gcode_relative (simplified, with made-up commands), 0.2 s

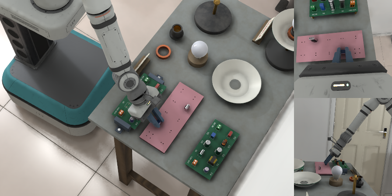R 637 -228 832, 57 -4 -82, -8 -100 -1, 14. Camera 883 -785 2357, -19 37 -91, 87 50 2

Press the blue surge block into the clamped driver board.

G91 G1 X-0.8 Y0.2 Z19.4 A-0.3 B-0.4 C-0.2 S0.0
